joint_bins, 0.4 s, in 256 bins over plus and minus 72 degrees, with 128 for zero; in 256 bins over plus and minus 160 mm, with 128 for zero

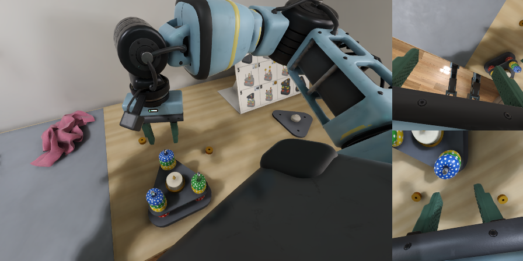R joints 137 37 -93 114 -75 90 -69, 443 -130 137, -4 1 -100, 55 83 -1, 48. L joints 161 28 -90 73 -62 115 -129, 515 185 388, 0 0 -100, 0 -100 0, 110. Torso joints 313. Base. Head -38 48. Camera 205 -48 431, 53 -41 -74, -61 -79 0

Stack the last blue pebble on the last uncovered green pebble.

124 133 124 105 127 121 166 112 128 128 128 128 128 128 128 255 128 128 128 128 128 128
